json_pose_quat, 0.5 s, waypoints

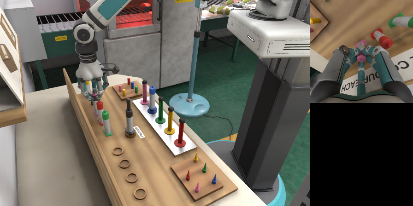R 727 96 98, 0 0 -100, 92 39 0, 21, tips 0 -19 147, 18 -6 147, 11 15 147, -11 15 147, -18 -5 147. Base. Camera 554 879 588, -7 -82 -56, -100 8 1
{"arm": {"position": [0.727, 0.096, 0.098], "rotation": [0.002, -0.551, -0.835, -0.001], "gripper": 0.021, "thumb": [0.000, -0.019, 0.147], "index": [0.018, -0.006, 0.147], "middle": [0.011, 0.015, 0.147], "ring": [-0.011, 0.015, 0.147], "little": [-0.018, -0.005, 0.147]}, "base": [0.000, 0.000, 0.000]}

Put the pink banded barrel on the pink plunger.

{"arm": {"position": [0.727, 0.096, 0.124], "gripper": 0.002, "thumb": [0.000, -0.001, 0.136], "index": [-0.007, 0.002, 0.131], "middle": [-0.004, -0.005, 0.132], "ring": [0.003, -0.005, 0.131], "little": [0.007, 0.002, 0.131]}}
